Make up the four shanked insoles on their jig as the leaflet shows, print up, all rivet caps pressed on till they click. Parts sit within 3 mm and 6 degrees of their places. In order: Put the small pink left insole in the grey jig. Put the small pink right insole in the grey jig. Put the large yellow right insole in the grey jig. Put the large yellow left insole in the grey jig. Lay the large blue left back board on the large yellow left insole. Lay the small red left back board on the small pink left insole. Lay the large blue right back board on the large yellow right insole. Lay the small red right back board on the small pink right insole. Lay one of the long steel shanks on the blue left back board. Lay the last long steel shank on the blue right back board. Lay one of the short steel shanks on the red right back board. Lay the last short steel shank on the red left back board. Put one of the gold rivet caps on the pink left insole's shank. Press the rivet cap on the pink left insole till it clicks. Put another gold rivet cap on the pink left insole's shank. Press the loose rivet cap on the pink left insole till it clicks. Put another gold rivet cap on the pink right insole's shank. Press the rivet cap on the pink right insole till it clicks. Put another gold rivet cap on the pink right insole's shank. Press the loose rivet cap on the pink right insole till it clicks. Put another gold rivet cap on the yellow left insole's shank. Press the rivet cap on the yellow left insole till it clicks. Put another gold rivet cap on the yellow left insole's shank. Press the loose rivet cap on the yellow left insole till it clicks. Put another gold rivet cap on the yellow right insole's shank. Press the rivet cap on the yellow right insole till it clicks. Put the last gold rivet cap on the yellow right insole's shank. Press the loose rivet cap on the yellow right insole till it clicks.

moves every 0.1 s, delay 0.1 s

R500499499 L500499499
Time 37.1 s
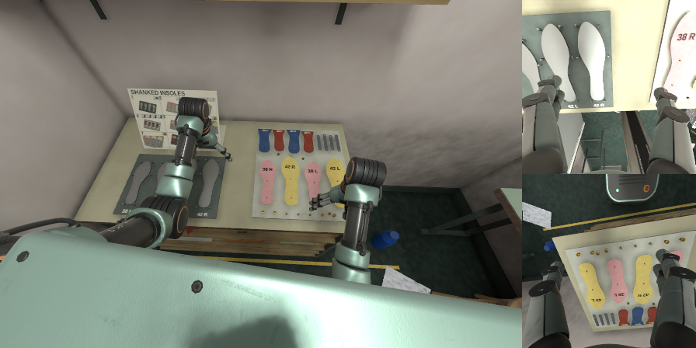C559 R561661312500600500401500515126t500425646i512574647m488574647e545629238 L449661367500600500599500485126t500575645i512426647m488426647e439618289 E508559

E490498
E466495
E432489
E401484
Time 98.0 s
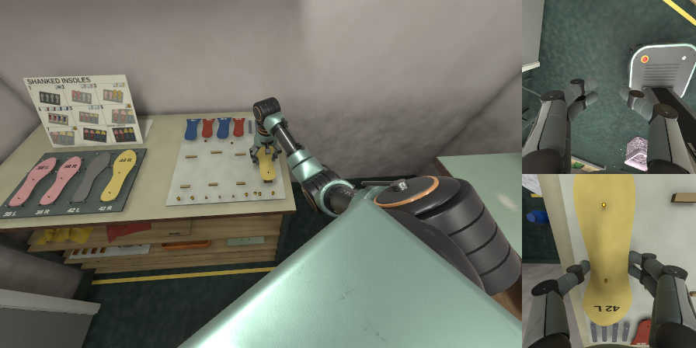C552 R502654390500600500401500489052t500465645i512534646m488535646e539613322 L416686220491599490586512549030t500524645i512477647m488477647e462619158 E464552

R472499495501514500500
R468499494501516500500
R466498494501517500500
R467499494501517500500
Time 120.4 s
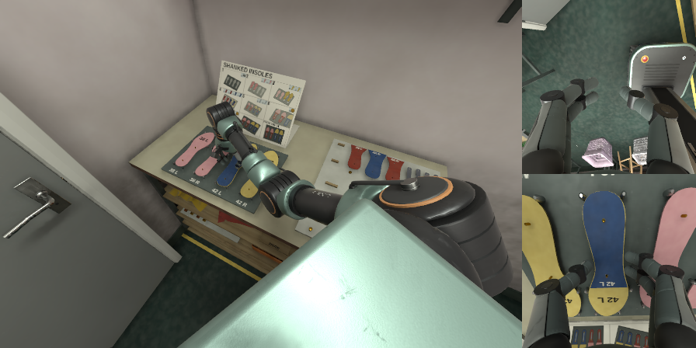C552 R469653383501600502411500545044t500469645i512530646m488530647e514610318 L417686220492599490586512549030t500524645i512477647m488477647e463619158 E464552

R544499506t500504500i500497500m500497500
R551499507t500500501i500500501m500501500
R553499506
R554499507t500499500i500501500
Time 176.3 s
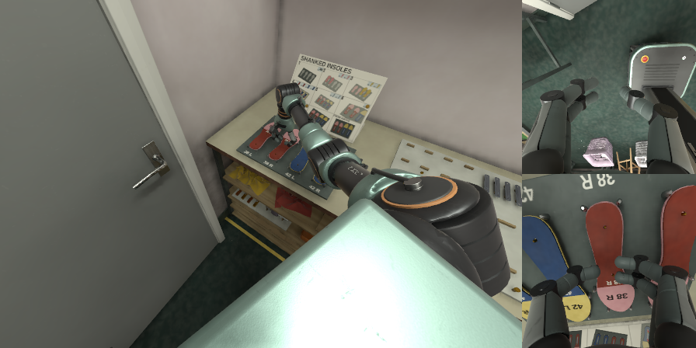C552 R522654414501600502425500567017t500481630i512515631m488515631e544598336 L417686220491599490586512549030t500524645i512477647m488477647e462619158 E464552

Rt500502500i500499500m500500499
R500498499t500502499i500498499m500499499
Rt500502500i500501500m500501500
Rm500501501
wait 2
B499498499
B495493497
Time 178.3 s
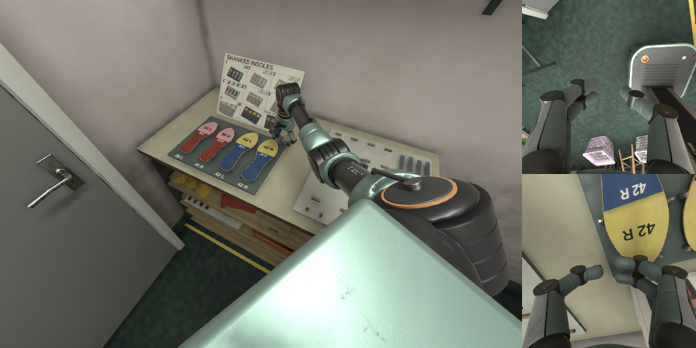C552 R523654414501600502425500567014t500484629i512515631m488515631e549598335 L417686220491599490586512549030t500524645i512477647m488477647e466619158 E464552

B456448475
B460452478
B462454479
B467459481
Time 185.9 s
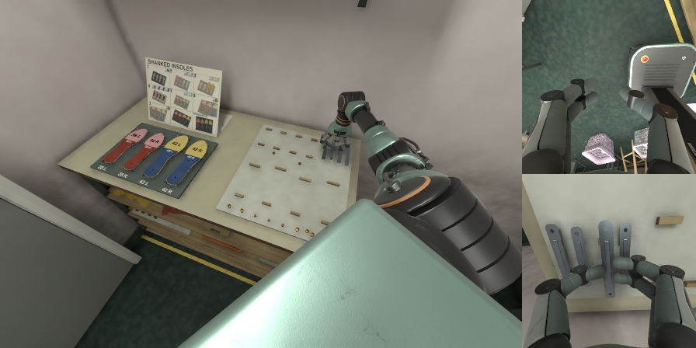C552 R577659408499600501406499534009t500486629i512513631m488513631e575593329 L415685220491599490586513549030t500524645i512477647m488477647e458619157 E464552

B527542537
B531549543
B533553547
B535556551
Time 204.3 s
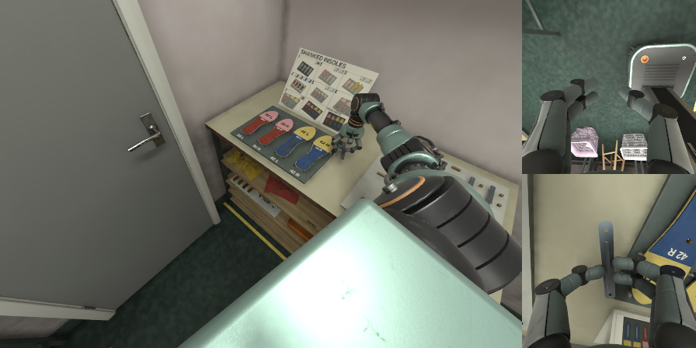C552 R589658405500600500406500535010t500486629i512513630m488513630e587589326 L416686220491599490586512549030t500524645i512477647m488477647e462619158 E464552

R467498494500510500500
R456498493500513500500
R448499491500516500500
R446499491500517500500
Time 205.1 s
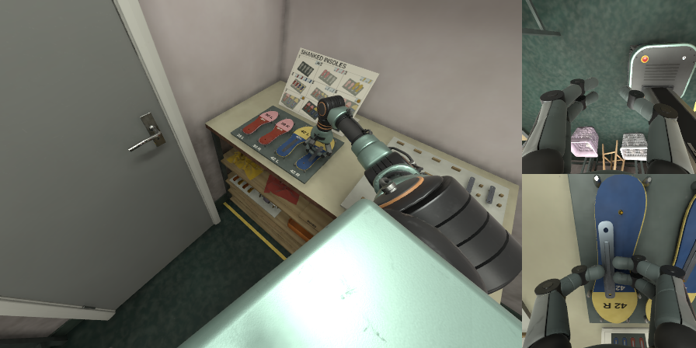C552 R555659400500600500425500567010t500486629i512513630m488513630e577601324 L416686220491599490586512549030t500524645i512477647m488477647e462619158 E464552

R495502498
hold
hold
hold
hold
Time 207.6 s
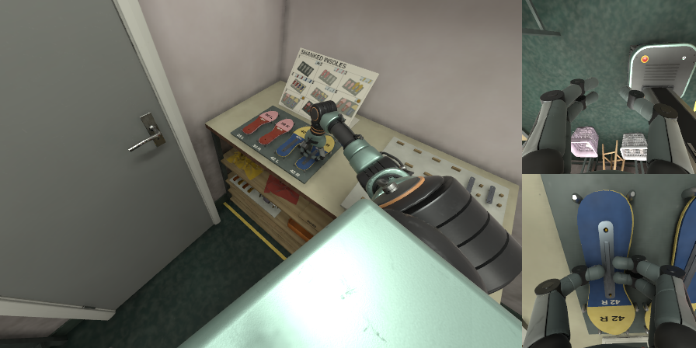C552 R553663400500600500427500569010t500485629i512513630m488513630e576602324 L416686220491599490586512549030t500524645i512477647m488477647e462619158 E464552

hold
Ri500503500m500503500
Rt500499500
hold
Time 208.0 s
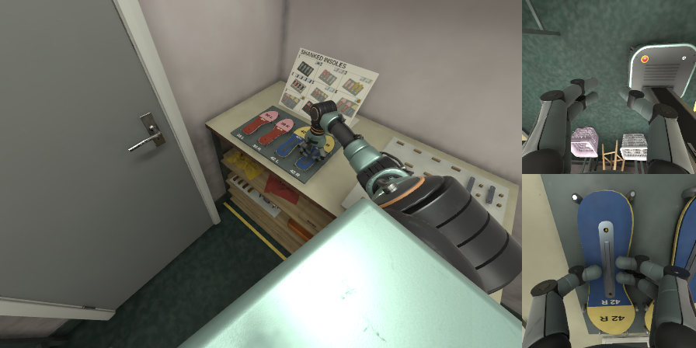C552 R553663400500600500427500569018t500482629i512517630m488517630e576602324 L416686220491599490586512549030t500524645i512477647m488477647e462619158 E464552

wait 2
R500498498
R500496498
R500492499
R500487499
R500487499
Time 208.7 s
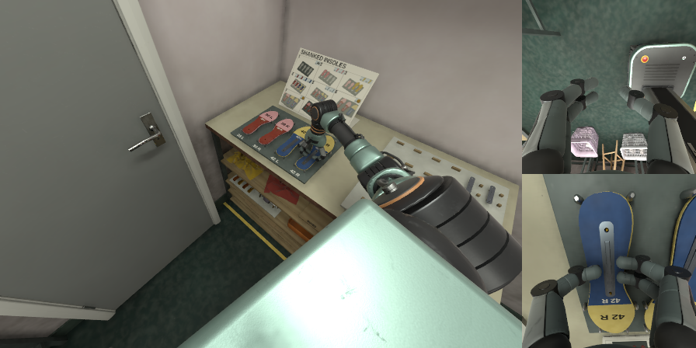C552 R553661400500600500427500568018t500482629i512517630m488517630e577602324 L416686220491599490586512549030t500524645i512477647m488477647e462619158 E464552

R500489498
R499492499
hold
hold
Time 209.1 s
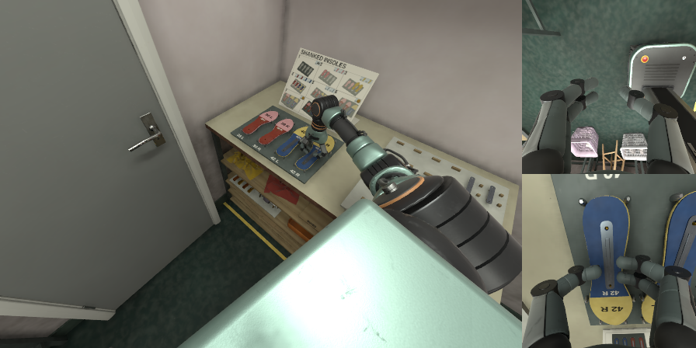C552 R553657400500600501427500569018t500482629i512517630m488517630e578601324 L416686220491599490586512549030t500524645i512477647m488477647e462619158 E464552

hold
hold
B497496496
B492487487
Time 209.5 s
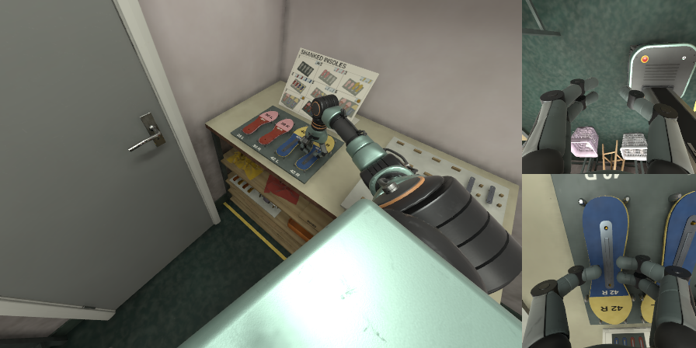C552 R553657400500600500427500569018t500482629i512517630m488517630e578601324 L417686220492599490586512549030t500524645i512477647m488477647e463619158 E464552

R502499498 B485476477
B479466467
B472458458
B468452451
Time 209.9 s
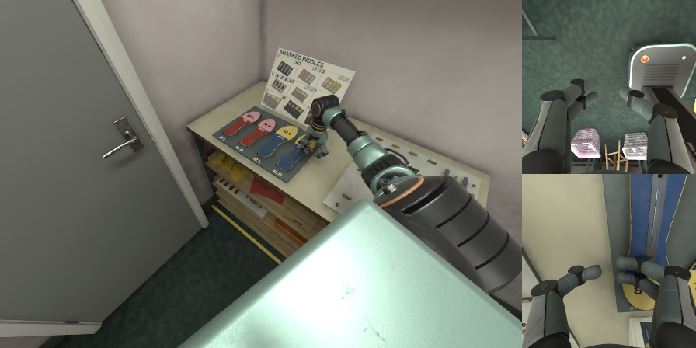C552 R554657400500600500427500569018t500482629i512517630m488517630e579600324 L417686220492599490586512549030t500524645i512477647m488477647e463619158 E464552

B464447446
B464446445
B463446445
B464447445
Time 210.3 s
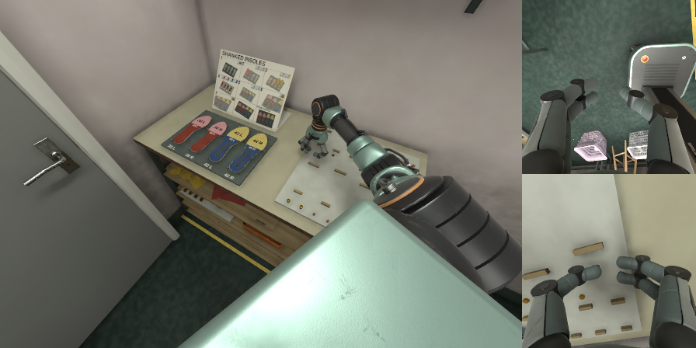C552 R553658400500600500427500569018t500482629i512517630m488517630e578600324 L417686220491599490586512549030t500524645i512477647m488477647e462619158 E464552

B467452451
B472458456
B478467466
B483475474
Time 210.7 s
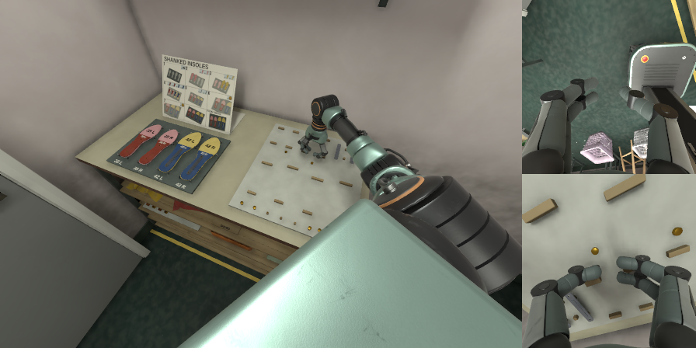C552 R552658400499600500427499569018t500482629i512517630m488517630e576601324 L415685220491599490586513549030t500524645i512477647m488477647e460619158 E464552

B491485485
hold
hold
hold
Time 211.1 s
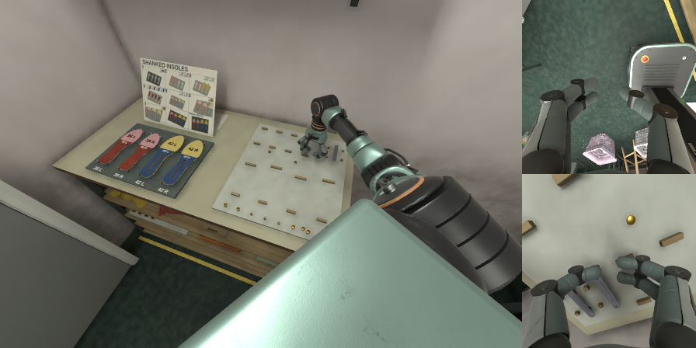C552 R552658400500600500427499568018t500482629i512517630m488517630e577601324 L416686220491599490586512549030t500524645i512477647m488477647e461619158 E464552

hold
hold
hold
R501499499
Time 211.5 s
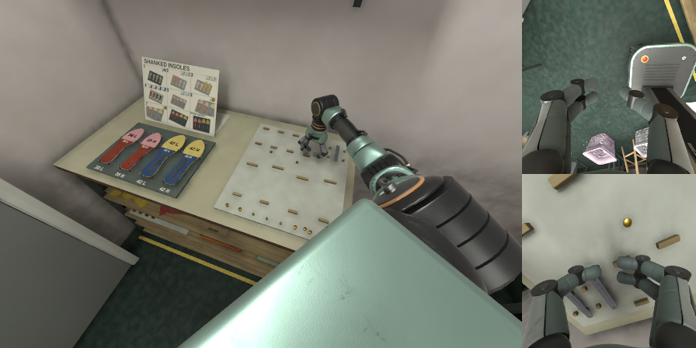C552 R553658400500600500427500569018t500482629i512517630m488517630e578601324 L416685220491599490586512549030t500524645i512477647m488477647e462619158 E464552

hold
hold
hold
R507498500500498500500t500502500i500498500m500498500
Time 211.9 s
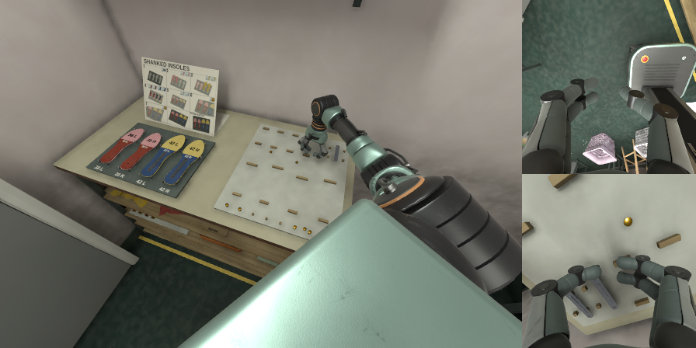C552 R553658400500600500427500569018t500482629i512517630m488517630e578601324 L416686220492599490586512549030t500524645i512477647m488477647e462619158 E464552

R516498502500494500500i500499500m500499500
R528498505500490500500t500504498i500498499m500498499
R537498508500487500500t500501500i500499500m500499500
R544497509500484500500t500502499i500498499m500498499
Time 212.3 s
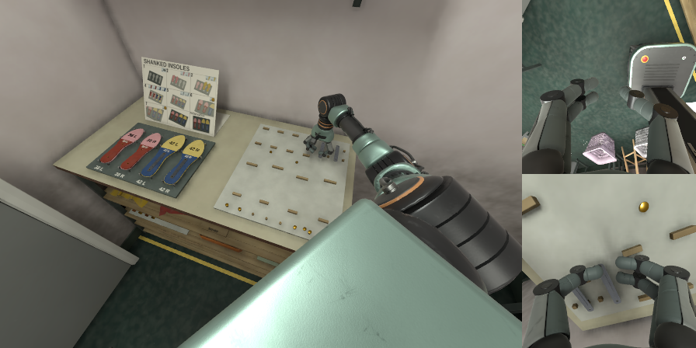C552 R564658402500600500419500558014t500485628i512516630m488516630e582597325 L416686220491599490586512549030t500524645i512477647m488477647e462619158 E464552

R546497510501483500500
R542498509501485500500t500499500i500500501m500500501
R537500507500487499500t500499501
R524501504500491499500
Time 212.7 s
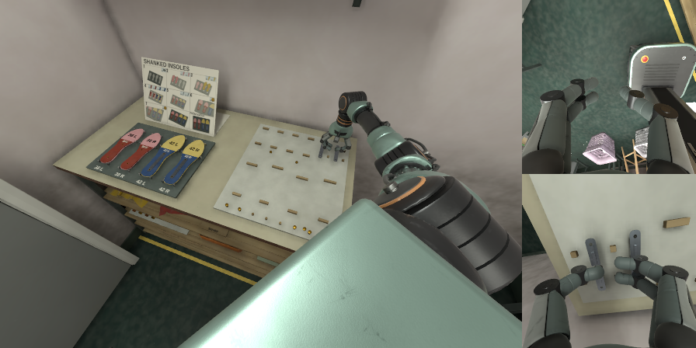C552 R581657406500600500408500539014t500485629i512515630m488515630e584591327 L416686220491599490586512549030t500524645i512477647m488477647e462619158 E464552

R514501502500495499500
R505500500501498500500
R501499499
hold
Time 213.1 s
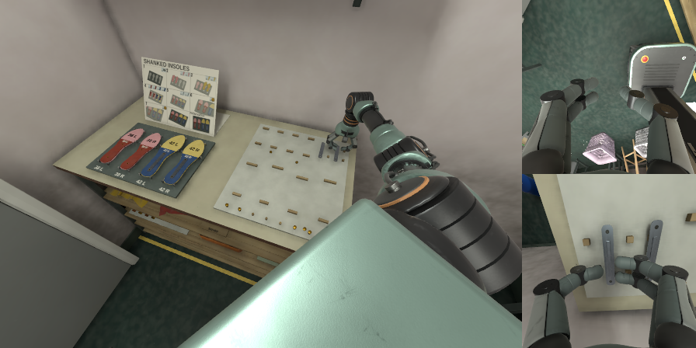C552 R585658407500600500406499535014t500484629i512515631m488515631e584590328 L416686220491599490586512549030t500524645i512477647m488477647e462619158 E464552

hold
hold
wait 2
R499502499
R499507499500499499500
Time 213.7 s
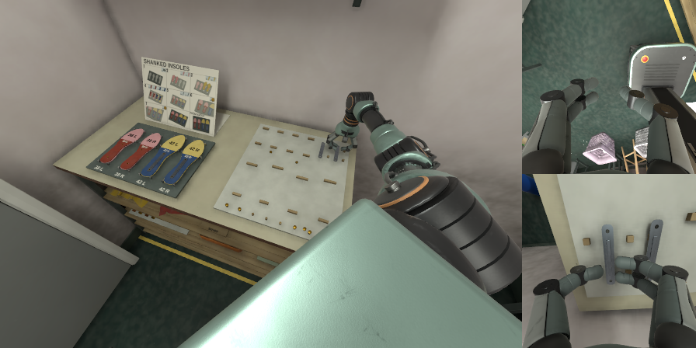C552 R585659407500600500406500535014t500484629i512515631m488515631e583591328 L416686220491599490586512549030t500524645i512477647m488477647e462619158 E464552

R499511500
R499513500
R499510499
R500506499500500500500
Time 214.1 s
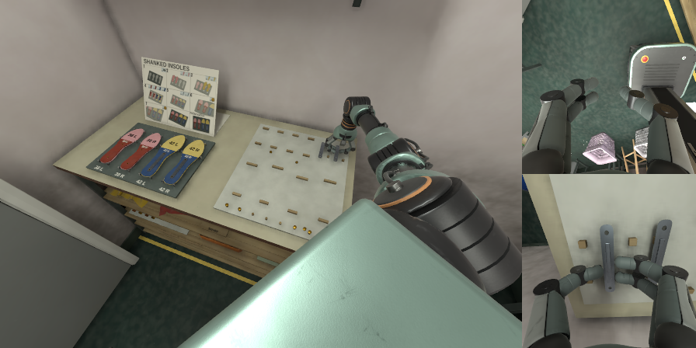C552 R585664408500600500406500534014t500484629i512515631m488515631e580592329 L416686220491599490586512549030t500524645i512477647m488477647e462619158 E464552

R500502499
hold
R500499498
Rt500505500i500495500m500495500
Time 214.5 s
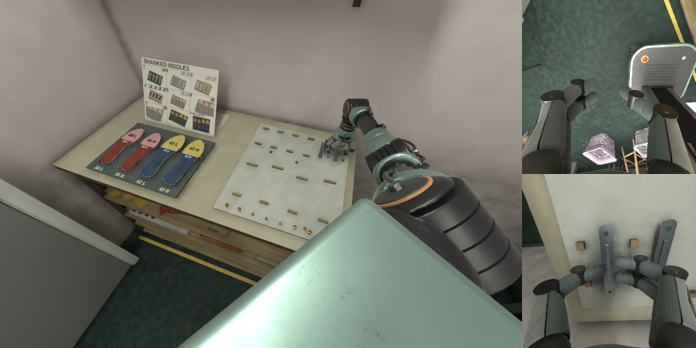C552 R585665408500600500406500534014t500484629i512515631m488515631e579593330 L416686220491599490586512549030t500524645i512477647m488477647e462619158 E464552

hold
Ri500495500m500495500
Rt500500499i500499499m500499499
Rt500502497i500498498m500498498
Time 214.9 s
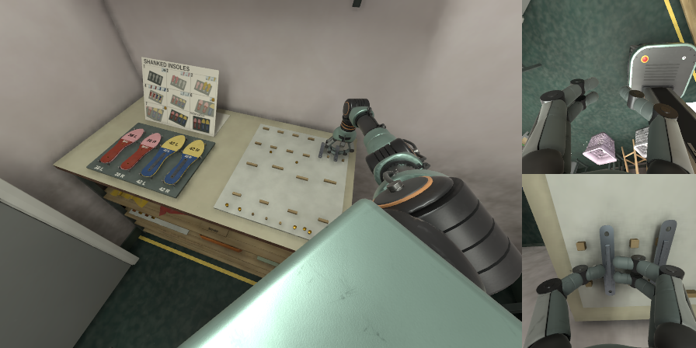C552 R585665408500600500406500534009t500486630i512513631m488513631e579593330 L416686220491599490586512549030t500524645i512477647m488477647e462619158 E464552

hold
R500498499t500504498i500497499m500497499
R500496499
R500492499
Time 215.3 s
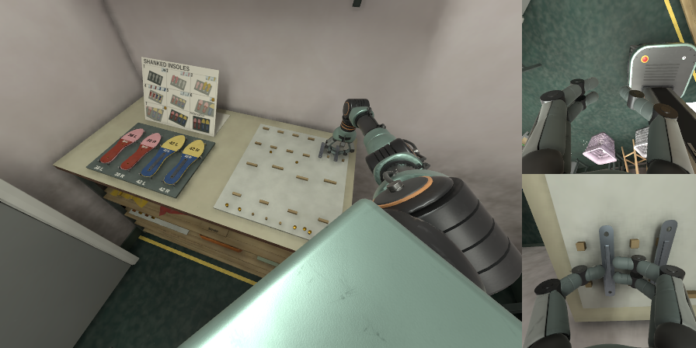C552 R585665408500600500406500534009t500486629i512513631m488513631e579592329 L416686220491599490586512549030t500524645i512477647m488477647e462619158 E464552

R499487499
R499485499
R500484498
R500488498
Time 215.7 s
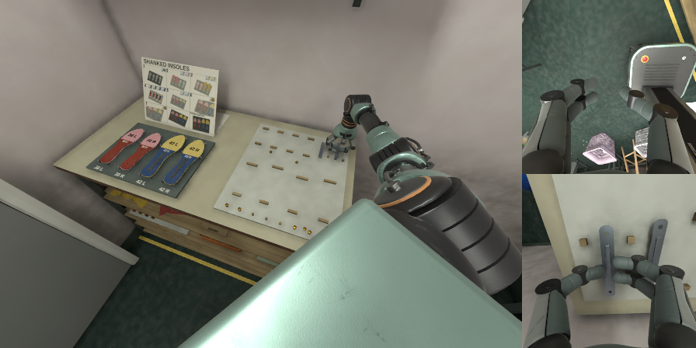C552 R585660408500600500406500534009t500486629i512513631m488513631e582591329 L416686220491599490586512549030t500524645i512477647m488477647e462619158 E464552

hold
R499497499
hold
hold
B501502501
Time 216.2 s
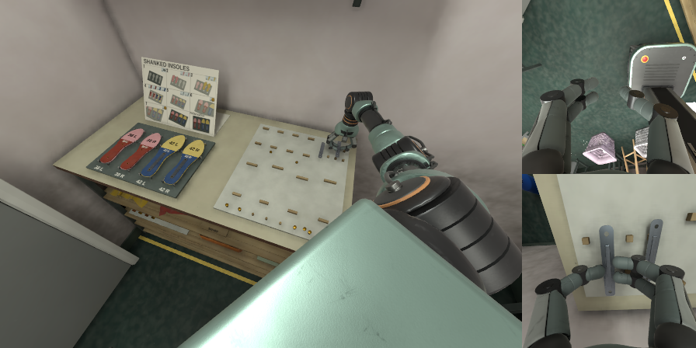C552 R585658408500600500406500534009t500486629i512513631m488513631e583591329 L416686220491599490586512549030t500524645i512477647m488477647e462619158 E464552

B505506503
B511514506
B518522510
B524529514
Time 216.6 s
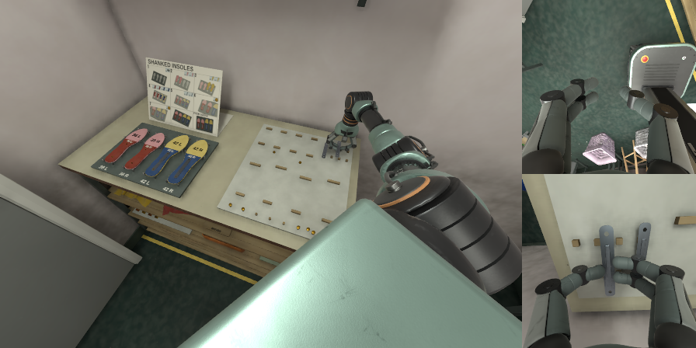C552 R584659408500600500406500534009t500486629i512513631m488513631e581591329 L415685220491599491586513549030t500524645i512477647m488477647e460619158 E464552

B529535517
B533541520
B537546522
B540550524
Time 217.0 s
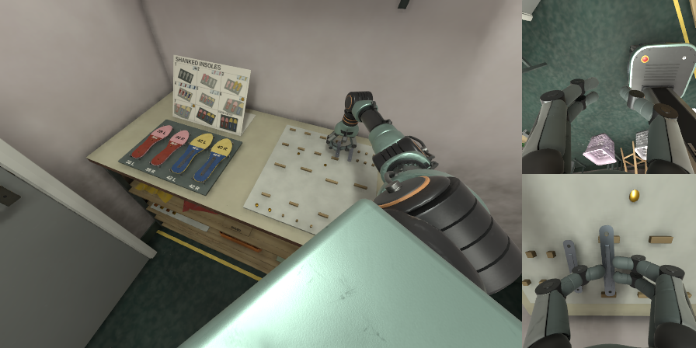C552 R584658408500600500406500534009t500486629i512513631m488513631e582591328 L416685220491599490586512549030t500524645i512477647m488477647e461619158 E464552

B542553525
B542554526
B545557528
B544555527
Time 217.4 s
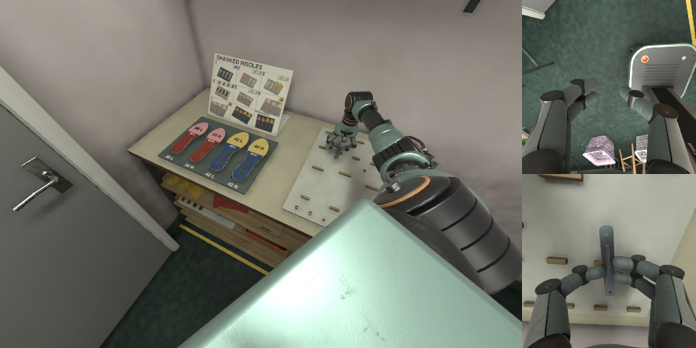C552 R585658408500600500406500534009t500486629i512513631m488513631e582591328 L416686220491599490586512549030t500524645i512477647m488477647e461619158 E464552

B543554526
B541552525
B540550524
B536545521
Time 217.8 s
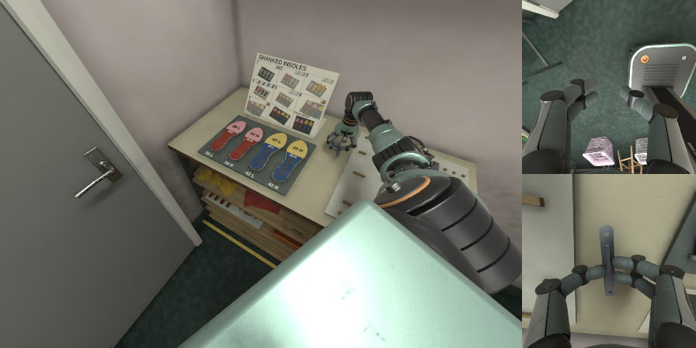C552 R585658408500600500406500534009t500486629i512513631m488513631e583591328 L417686220492599490586512549030t500524645i512477647m488477647e462619158 E464552

B532540519
B527534517
B522527513
B517520510
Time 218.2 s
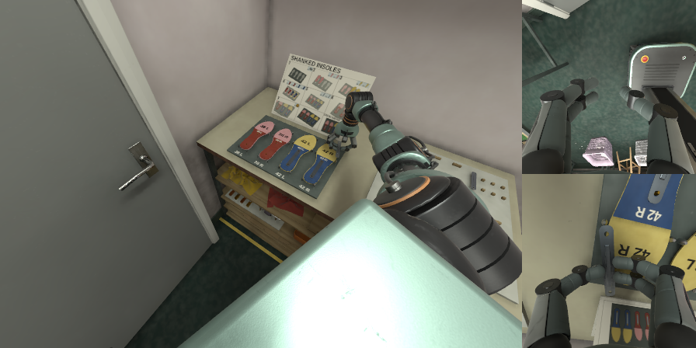C552 R585658408501600500406501534009t500486629i512513631m488513631e584591328 L417686220492599490586512549030t500524645i512477647m488477647e463619158 E464552

B510513506
B505506503
hold
hold
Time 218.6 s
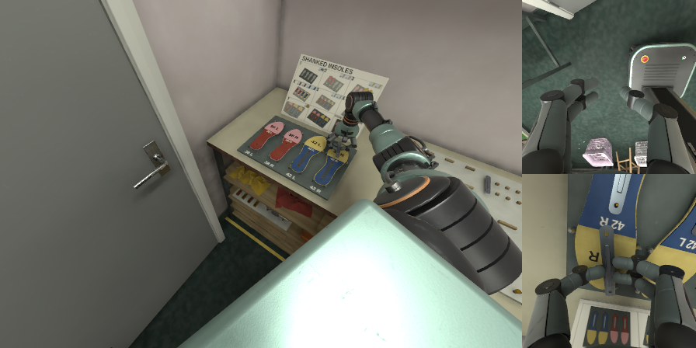C552 R585658408501600500406501534009t500486629i512513631m488513631e584591329 L417686220492599491586512549030t500524645i512477647m488477647e463619158 E464552

hold
hold
hold
hold
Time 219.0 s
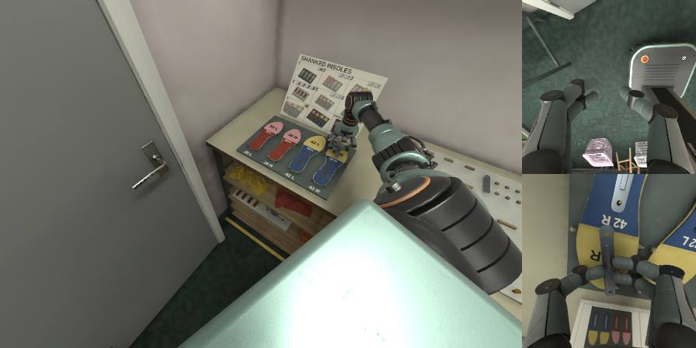C552 R585658408500600500406500534009t500486629i512513631m488513631e583591329 L416686220491599490586512549030t500524645i512477647m488477647e462619158 E464552

hold
hold
hold
hold
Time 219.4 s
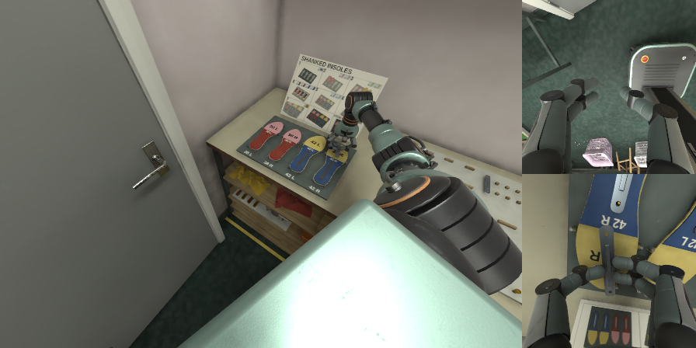C552 R585658408500600500406500534009t500486629i512513631m488513631e582591329 L416686220491599490586512549030t500524645i512477647m488477647e462619158 E464552

R492498499500501500500
R483498500500502500500
R470499501500504500500
R460499502500505500500
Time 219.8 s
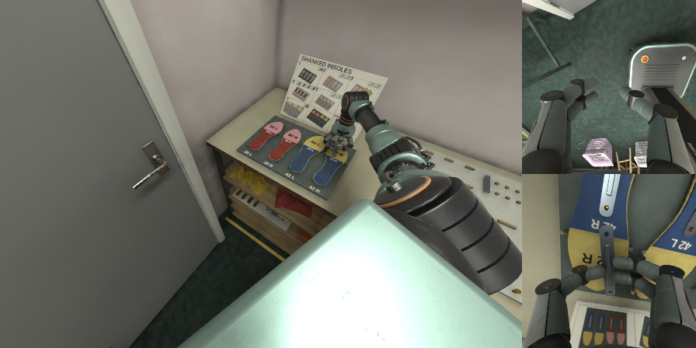C552 R578658408500600500407500537009t500486629i512513631m488513631e580593329 L416686220491599490586512549030t500524645i512477647m488477647e462619158 E464552

R453498503500506500500
R450498503500506500500
R449498503500506500500
R450498503500506500500
